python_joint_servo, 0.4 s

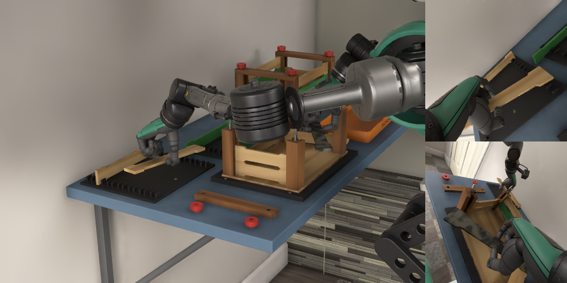R joints 68 44 -69 142 41 -85 54, 367 -19 96, 1 -1 -100, 84 55 1, 13, tips 18 27 107, 17 66 108, 6 45 62, -10 43 56, -22 42 51. L joints 91 48 -90 86 61 -51 40, 653 213 45, 0 0 -100, -99 14 0, 13, tips 18 -27 106, 18 -65 108, 6 -45 63, -10 -43 56, -22 -42 51. Torso joints 194. Base. Camera -284 1435 667, 51 -79 -35, -84 -54 -3
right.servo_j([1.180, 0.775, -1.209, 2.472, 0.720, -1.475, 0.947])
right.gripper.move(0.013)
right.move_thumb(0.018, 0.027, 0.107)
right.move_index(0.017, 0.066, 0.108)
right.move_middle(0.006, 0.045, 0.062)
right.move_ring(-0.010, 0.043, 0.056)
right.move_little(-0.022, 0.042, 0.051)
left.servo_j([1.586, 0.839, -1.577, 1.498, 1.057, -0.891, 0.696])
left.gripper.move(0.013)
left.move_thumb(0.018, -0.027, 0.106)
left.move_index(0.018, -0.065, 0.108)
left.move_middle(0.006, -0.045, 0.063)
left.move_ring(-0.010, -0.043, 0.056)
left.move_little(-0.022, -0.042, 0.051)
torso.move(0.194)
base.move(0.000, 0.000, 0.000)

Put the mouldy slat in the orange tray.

right.servo_j([1.313, 0.751, -1.041, 2.391, 0.944, -1.584, 0.923])
right.gripper.move(0.000)
right.move_thumb(0.018, 0.029, 0.105)
right.move_index(0.018, 0.061, 0.106)
right.move_middle(0.006, 0.044, 0.063)
right.move_ring(-0.011, 0.043, 0.055)
right.move_little(-0.021, 0.042, 0.051)
left.servo_j([1.585, 0.837, -1.578, 1.497, 1.057, -0.890, 0.697])
left.gripper.move(0.000)
left.move_thumb(0.017, -0.029, 0.105)
left.move_index(0.019, -0.060, 0.105)
left.move_little(-0.021, -0.042, 0.052)
